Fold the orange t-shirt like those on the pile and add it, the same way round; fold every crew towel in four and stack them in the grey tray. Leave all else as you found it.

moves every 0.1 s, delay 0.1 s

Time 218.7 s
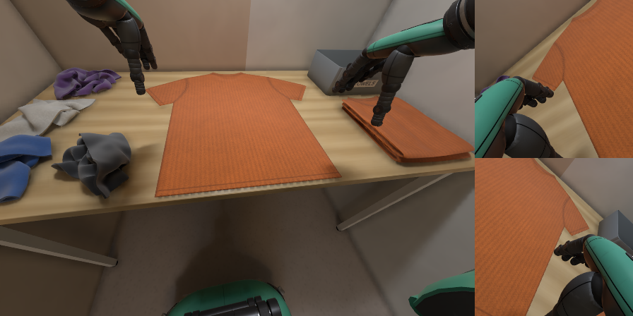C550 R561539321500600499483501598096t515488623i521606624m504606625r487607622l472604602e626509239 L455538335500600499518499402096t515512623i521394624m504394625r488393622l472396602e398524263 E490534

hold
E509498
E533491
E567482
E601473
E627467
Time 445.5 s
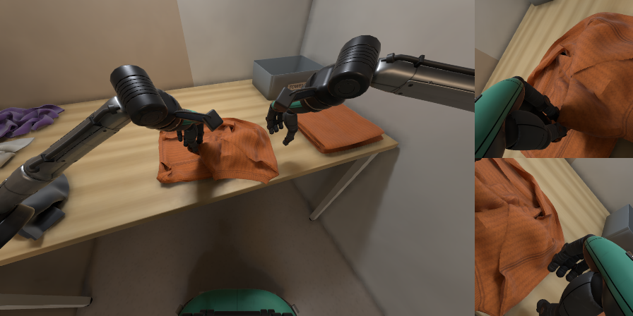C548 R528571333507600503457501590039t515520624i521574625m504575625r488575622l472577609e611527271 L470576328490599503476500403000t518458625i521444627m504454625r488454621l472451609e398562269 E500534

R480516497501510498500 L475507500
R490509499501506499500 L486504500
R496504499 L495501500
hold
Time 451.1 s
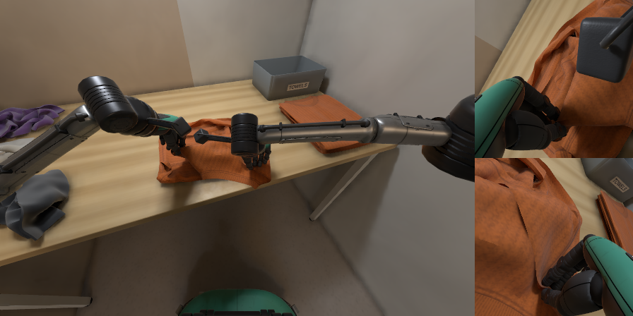C548 R512595330510599498523500597000t515535625i521550626m504550626r488547622l472550609e584534290 L459580328490599503476500403000t518458625i521444627m504454625r488454621l472451609e390560260 E500534

Rt501511497i499494498m500497498
Rt503529488i498485493m500492495
Rt506543477i497477488m501488493
Rt507546473i496474486m502487493
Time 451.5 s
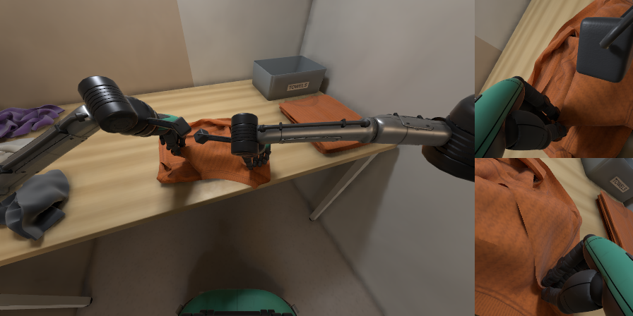C548 R512595330510599498523500597000t515537625i522550626m503546625r488547622l472549609e584534290 L459580328490599503476500403000t518458625i521444627m504454625r488454621l472451609e390560260 E500534

Rt506545473
hold
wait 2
R500499501
hold
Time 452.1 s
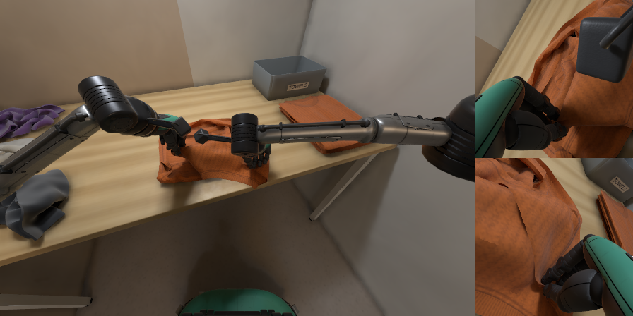C548 R512595330510599498523500597000t515541624i523552626m504540622r488547622l472549609e584534290 L459580328490599503476500403000t518458625i521444627m504454625r488454621l472451609e390560260 E500534

hold
R500500500
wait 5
R500500501
hold
hold
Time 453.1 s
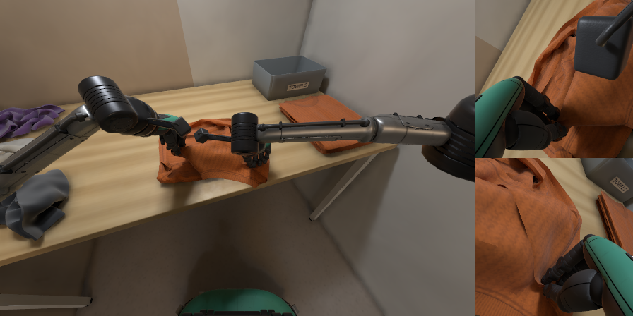C548 R512595330510599498523500597000t515541624i523552626m504540622r488547622l472549609e584534290 L459580328490599503476500403000t518458625i521444627m504454625r488454621l472451609e390560260 E500534

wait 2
R501496500500499500500
R501492500500497501500
R503485500500495501500
R505480500500493502500
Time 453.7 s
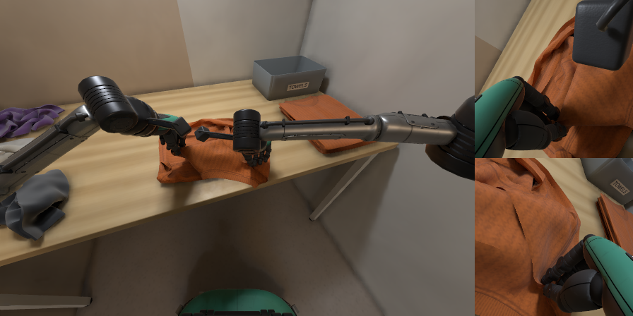C548 R512594331510599498522500598000t515542624i523552626m504540622r488547622l472549609e585534290 L459580328490599503476500403000t518458625i521444627m504454625r488454621l472451609e390560260 E500534

R508476501501491502500
R510477501501490502500
R513478501500490502500
R515480502500491503500
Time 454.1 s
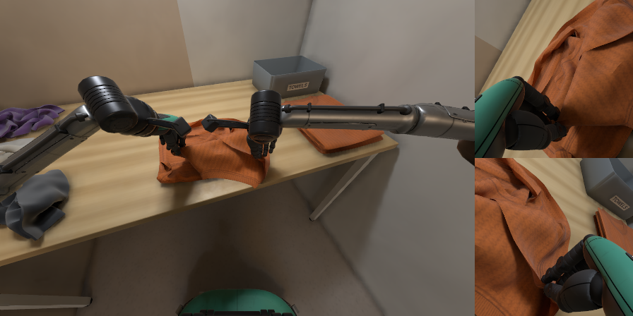C548 R515584331507600499508500600000t514543624i523552626m504541622r488547622l472549609e592530286 L459580328490599503476500403000t518458625i521444627m504454625r488454621l472451609e390560260 E500534

R518482502500491503500
R520484502500492503500e526495481
R522486501500492503500e525494479
R522489501500493503500
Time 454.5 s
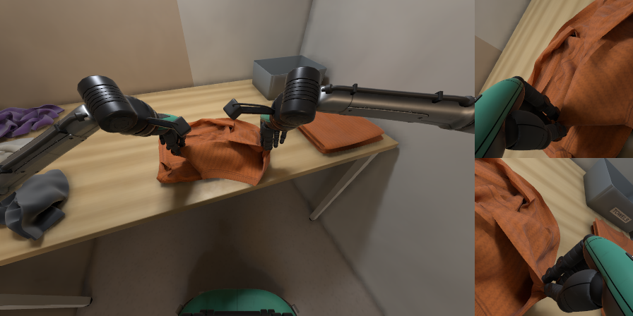C548 R521578332504600500497500600000t514543623i523552626m504541622r488547622l472549609e602528279 L459579328490599503476500403000t518458625i521444627m504454625r488454621l472451609e390560260 E500534

R517492501500495503500
R511496500500497502500
R505498500
Rm501494496
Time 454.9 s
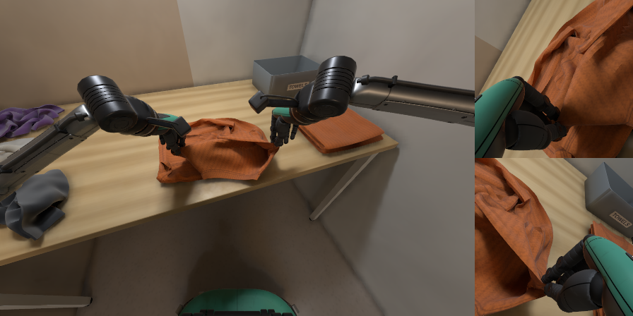C548 R528574332500600500489500599000t514543623i523552626m504541622r488547622l472549609e610528273 L459579328490599503476500403000t518458625i521444627m504454625r488454621l472451609e390560260 E500534

hold
hold
R501499500
hold
hold
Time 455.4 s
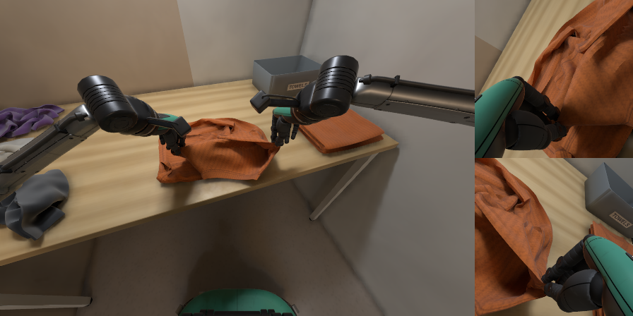C548 R529574332500600500489500599000t514543623i523552626m505541622r488547622l472549609e610528272 L459579328490599503476500403000t518458625i521444627m504454625r488454621l472451609e390560260 E500534

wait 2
R501497500 L500497500
R503494501501499500500 L500493501501500500500
R506489502502499500500 L500487504502500499500
R509484503503499500500 L500481505503500498500
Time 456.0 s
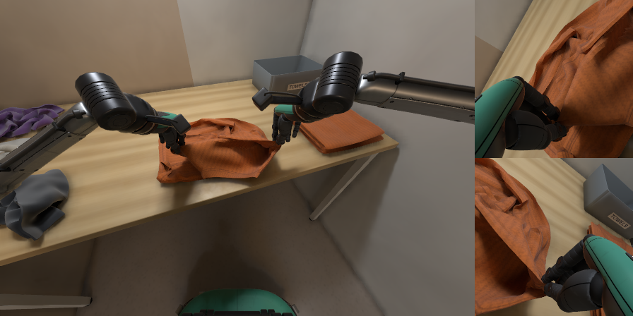C548 R530573333500600501488499599000t514543623i523552626m505541622r488547622l472549609e610527271 L459578328490599503476501403000t518458625i521444627m504454625r488454621l472451609e390560260 E500534

R512477504505498501500 L500473507504501498500
R514471506506498501500 L500467509505501497500
R516467507507498501500 L500463510506501497500e501488508
R516464507507498501500 L499460511507501497500
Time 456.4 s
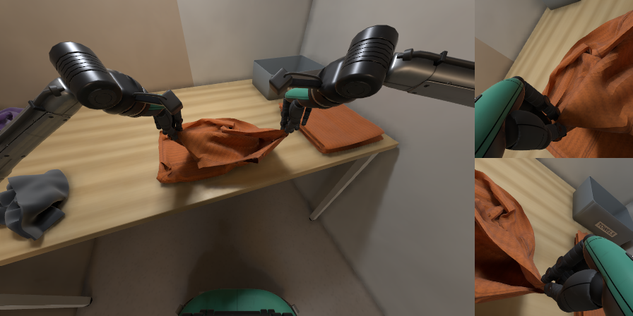C548 R534563335499600508486492599000t514543623i523552626m505541622r488547622l472549609e614526267 L459566332494599509475508403000t518458625i521444627m504454625r488454621l472451609e391558263 E500534

R515463507508497501500 L498459511507501496500
R514461507508497501500 L498458510507501496500
R512462507509497501500e507493488 L497459510508501496500
R511462507509498502500e506493489 L495458510509501496500
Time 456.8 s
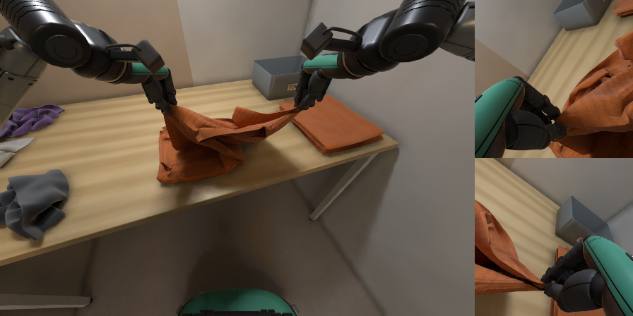C548 R540550338497598517483482597000t514543623i523552626m505541622r488547622l472549609e617524262 L459552336498598518475517405000t518458625i521443627m504454625r488454621l472451609e392553266 E500534

R509462507510498502500e506495490 L495459509509501496500
R509461508511498503500e503494492 L495458509510500496500
R508461508511498503500 L495459509511500496500
R507460508511498503500 L494458509511500496500
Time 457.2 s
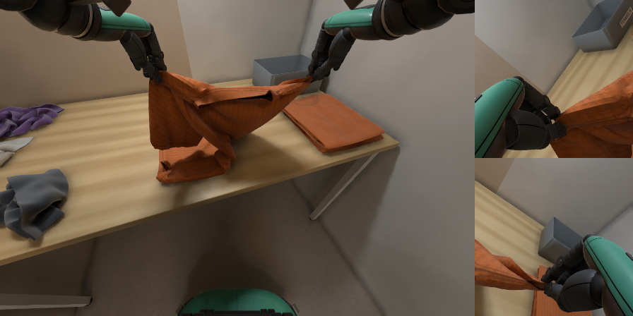C548 R544532342492594533480467592000t514543623i523552626m505541622r488547622l472549609e620521258 L457532342505595532475532409000t518457625i521443627m504454625r488454621l472451609e392549269 E500534

R506461508510498502500 L493460508511500496500
R505461509510498502500 L494460509511500495500
R503463509510497502500 L494462508510500495500
R503466508510498502500 L494465507509501496500
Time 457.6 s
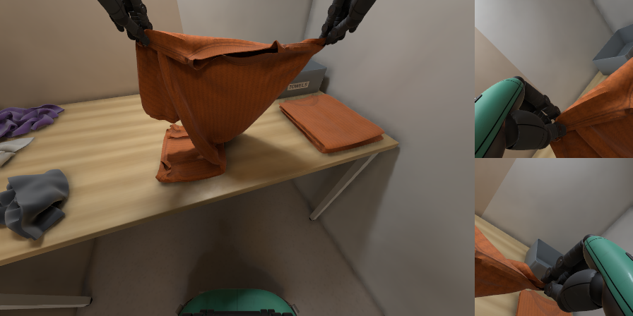C548 R546516347488588545479453586000t514543623i523552626m505541622r488547622l472549609e620519257 L455516346510588546478547415000t518457625i522443627m504454625r488454621l472451609e393545270 E500534

R502472507508499502500 L495471506508500497500
R501477505506499502500 L496478505506500498500
R500485504504499501500 L497485503504500499500
R500491502503499500500 L498490501503500499500
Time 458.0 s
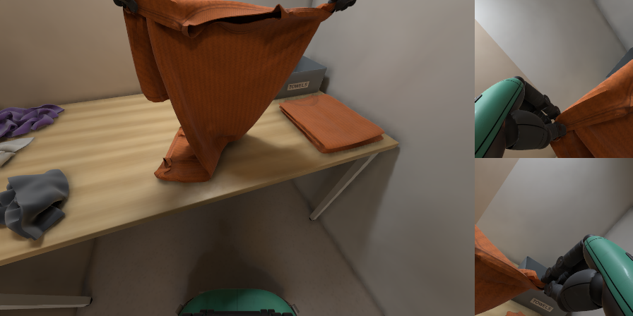C548 R546505350485583553478445581000t514543623i523552626m505541622r488547622l472549609e619518258 L453506349514583554479555419000t518457625i522442627m504454625r488454621l472451609e394543272 E500534

L499495500
R501498500
hold
hold
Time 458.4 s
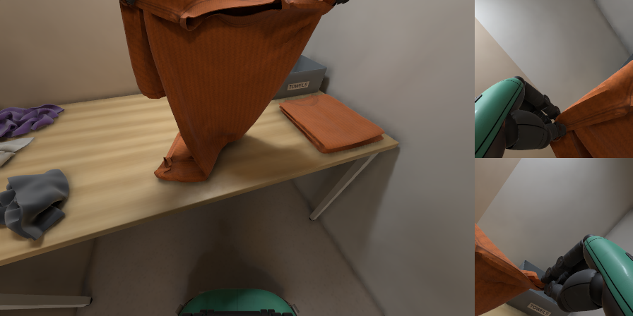C548 R546503350485582555478443579000t514543623i523552626m505541622r488547622l472549609e619518258 L453503349514582556479558421000t518457625i522442627m504454625r488454621l472451609e395542273 E500534

R500499499
hold
R500497499 L500497499
R500493498e499496500 L500492499e500493498
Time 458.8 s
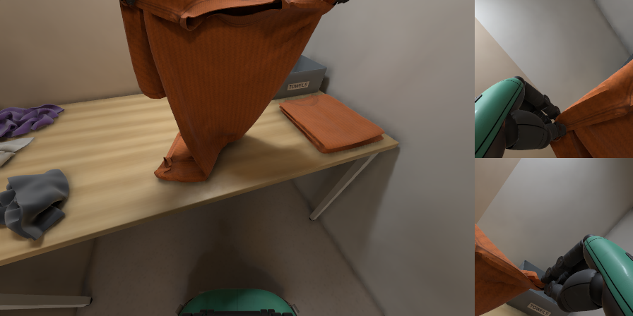C548 R546503350485582555478443579000t514543623i523552626m505541622r488547622l472549609e619518258 L453503349514582556480558421000t518457625i522442627m504454625r488454621l472451609e395542273 E500534

R500487498e499493500 L500487498e502489497
R500482497501500500500e498489500 L500482497501500500500e502485495
R500481498e497487500 L499480497e503482495
R500477499e496484500 L499477499e504478495
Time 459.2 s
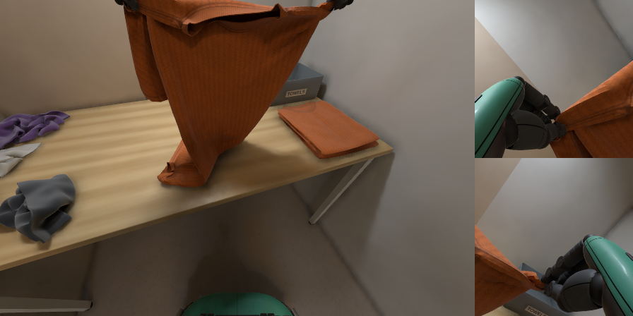C546 R546503352485582555478442579000t514543623i523552626m505541622r488547622l472549609e618520260 L453503351514582556480558421000t518457625i522442627m504454625r488454621l472451609e395543274 E500534

R501473499e496480500 L499473500e505475496
R501473499e495480500 L500474500e505476497
R500476499e496482500 L500476499e504478496
R500477500e496482499 L500477499e504478495
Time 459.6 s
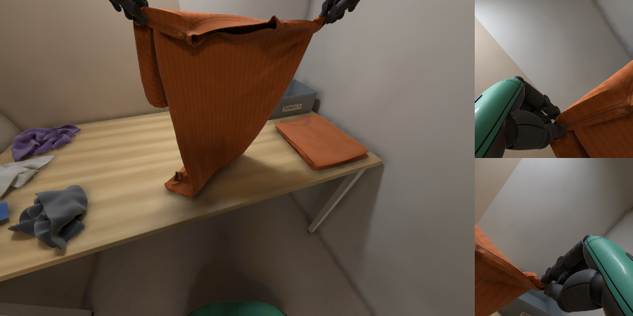C544 R546503356485582556478442578000t514543623i523552626m505541622r488547622l472549609e616524265 L453504355514581556479558421000t518457625i522442627m504454625r488454621l472451609e397544278 E500534

R500477500e497480498 L500477500e503477494
R500476500e497479498 L500476500e503476495
R501478500e497480498 L500478500e502477495
R500480500e498481498 L500480500e502479495
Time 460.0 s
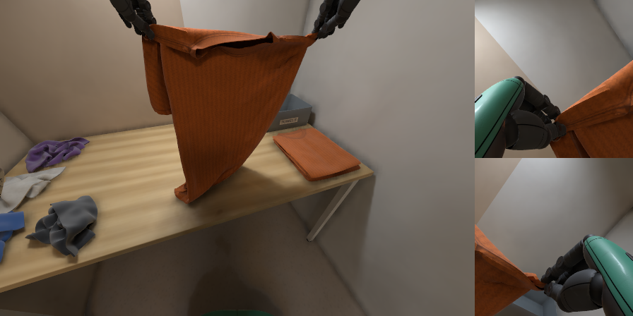C541 R546505362485582556478442579000t514543623i523552626m505541622r488547622l472549609e615528270 L453505361514581556479558421000t518457625i522442627m504454625r488454621l472451609e399547281 E500534

R500479500e497481498 L500479500e502479495
R500477500e497480499 L499477500e503477496
R501478500e497480498 L500478500e503478496
R500478500e497480498 L500478500e503478496
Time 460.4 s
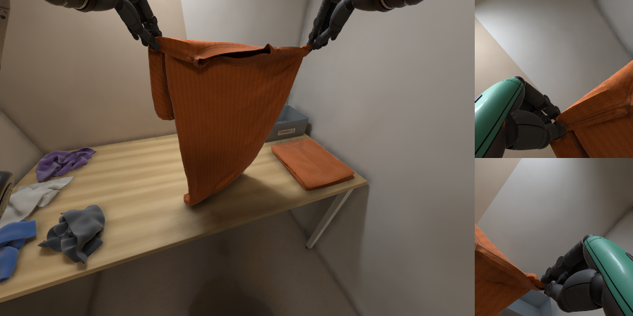C539 R546507365485582556478442579000t514543623i523552626m505541622r488547622l472549609e613529273 L453507364514581556480558421000t518457625i522442627m504454625r488454621l472451609e400547282 E500534

R500476500e497479499 L500476500e502476496
R500477500e497479499 L499476500e502476497
R500479500e497481499 L500479500e502479497
R500479500e497482500 L500479500e503479498
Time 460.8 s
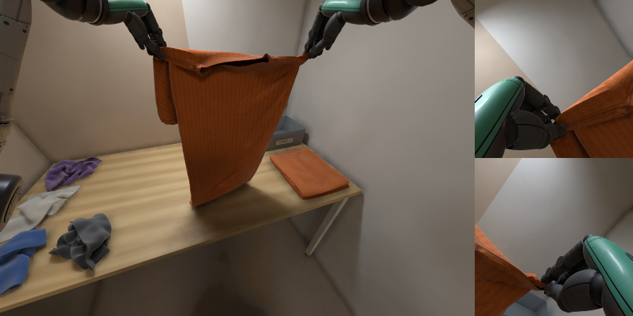C537 R546508369485582556478442579000t514543623i523552626m505541622r488547622l472549609e612532276 L453508368514582556480558421000t518457625i522442627m504454625r488454621l472451609e401549285 E500534

R500479500e497482500 L500479500e502479497
R501478501e497481500 L500478500e502478498
R501479500e497481500 L500480500e502479498
R500479500e497482500 L500479500e503479499
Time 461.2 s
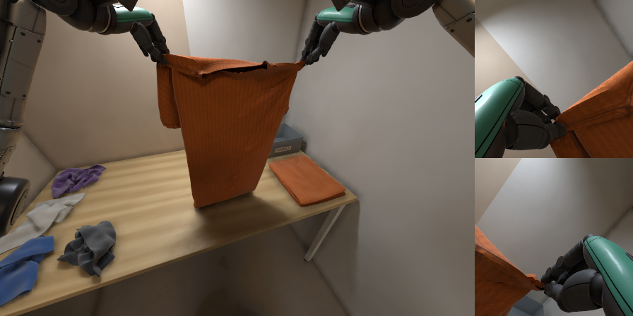C536 R546509372485582556478442578000t514543623i523552626m505541622r488547622l472549609e611534279 L453509371514581556479558421000t518457625i522442627m504454625r488454621l472451609e402550286 E500534

R500479500e497481501 L499478500e503478499
R500479500e497481501 L499478500e502478499
R500480500e497483501 L500481500e502480499
R500480500e497484502 L500481500499500500500e502480499
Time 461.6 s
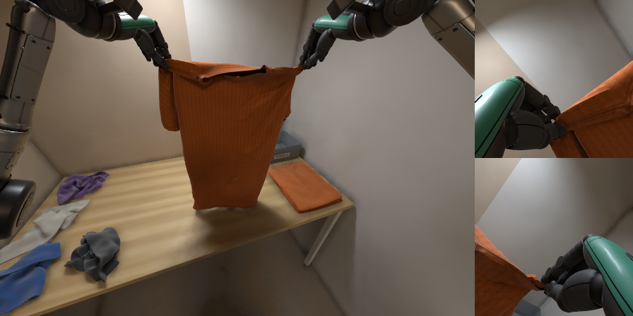C535 R546510373485582556478442579000t514543623i523552626m505541622r488547622l472549609e610536280 L453510372514581556479558421000t518457625i522442627m504454625r488454621l472451609e403551287 E500534

R501479500e497483502 L500479500e502479500
R501482500e496486503 L500481500e502482500
R500486500499501500500e497489502 L500485500e502486499
R500489500e497491502 L499489500e501489498
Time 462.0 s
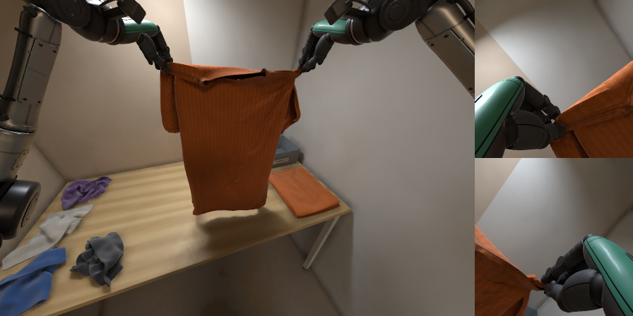C535 R546511374485582556478442579000t514543623i523552626m505541622r488547622l472549609e608539282 L453511373514582555479557421000t518457625i522442627m504454625r488454621l472451609e404552288 E500534

R500493500500500500500e498496502 L499493500e501494499
Re499501501
Re498503502 Le501501501
hold
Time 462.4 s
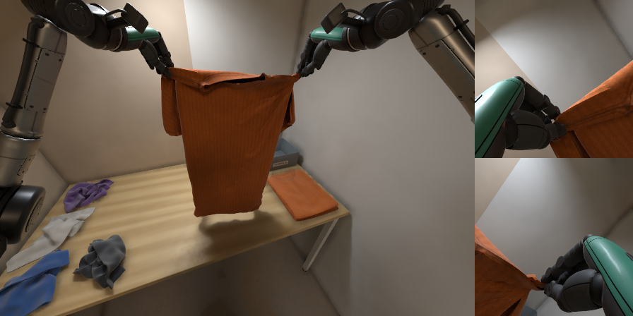C534 R546513375485582555478443579000t514543623i523552626m505541622r488547622l472549609e608540283 L452513374514582555479557421000t518457625i522442627m504454625r488454621l472451609e404553288 E500534

hold
hold
hold
L500498499
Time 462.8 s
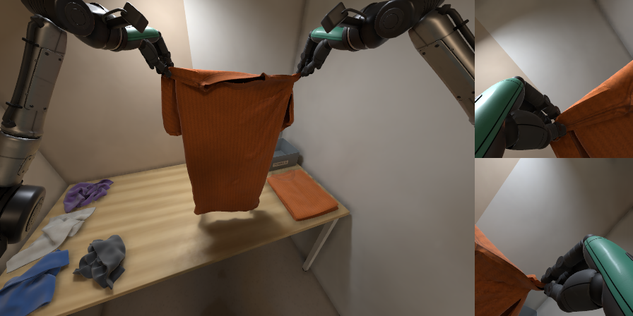C535 R546513375485582555478443579000t514543623i523552626m505541622r488547622l472549609e607541283 L453513374514582555479557421000t518457625i522442627m504454625r488454621l472451609e404553288 E500534

hold
hold
hold
hold
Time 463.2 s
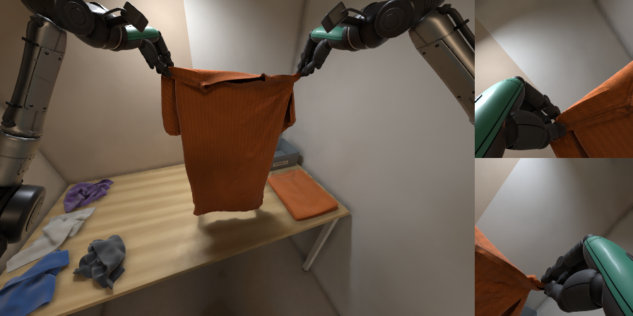C535 R546513375485582555478443579000t514543623i523552626m505541622r488547622l472549609e607541283 L453513374514582555479557421000t518457625i522442627m504454625r488454621l472451609e404553288 E500534

hold
hold
hold
hold
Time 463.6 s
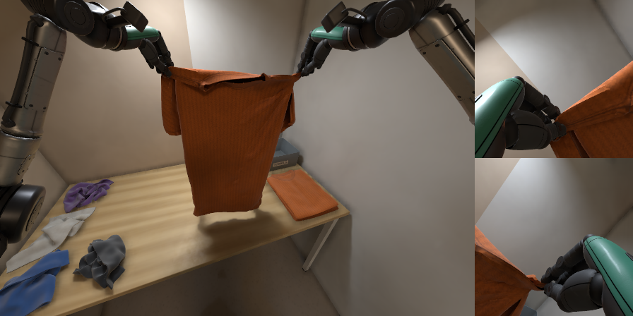C534 R546513375485582555478443579000t514543623i523552626m505541622r488547622l472549609e607541283 L453513374514582555479557421000t518457625i522442627m504454625r488454621l472451609e404553288 E500534

hold
hold
hold
hold
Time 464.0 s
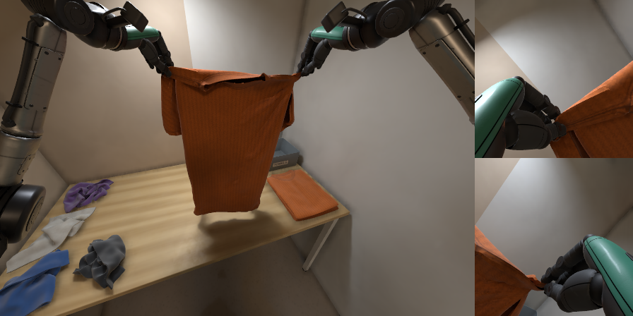C535 R546513375485582555478443579000t514543623i523552626m505541622r488547622l472549609e607541283 L453513374514582555479557421000t518457625i522442627m504454625r488454621l472451609e404553288 E500534

hold
hold
hold
hold
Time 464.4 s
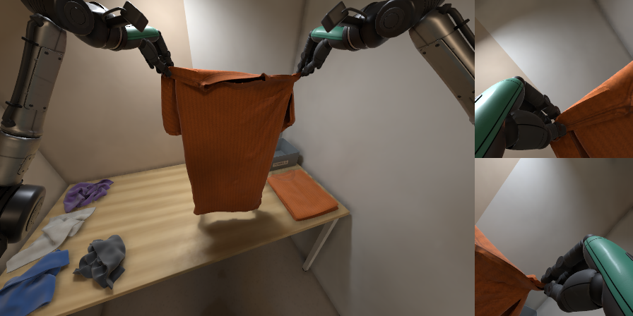C535 R546513375485582555478443579000t514543623i523552626m505541622r488547622l472549609e607541283 L453513374514582555479557421000t518457625i522442627m504454625r488454621l472451609e404553288 E500534

hold
hold
hold
hold
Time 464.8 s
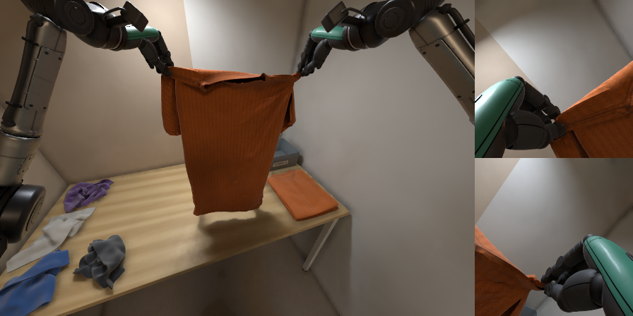C535 R546513375485582555478443579000t514543623i523552626m505541622r488547622l472549609e607541283 L453513374514582555479557421000t518457625i522442627m504454625r488454621l472451609e404553288 E500534

hold
hold
hold
hold
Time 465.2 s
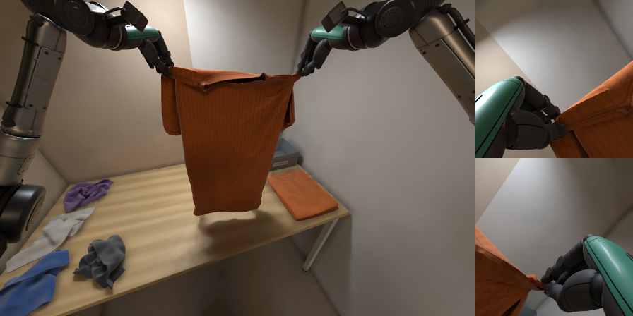C535 R546513375485582555478443579000t514543623i523552626m505541622r488547622l472549609e607541283 L453513374514582555479557421000t518457625i522442627m504454625r488454621l472451609e404553288 E500534

hold
hold
hold
hold
hold
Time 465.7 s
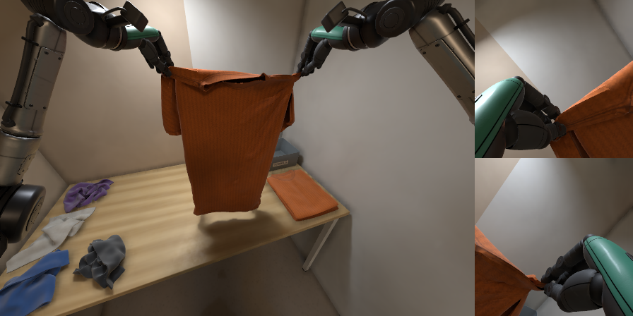C535 R546513375485582555478443579000t514543623i523552626m505541622r488547622l472549609e607541283 L453513374514582555479557421000t518457625i522442627m504454625r488454621l472451609e404553288 E500534

hold
hold
hold
hold
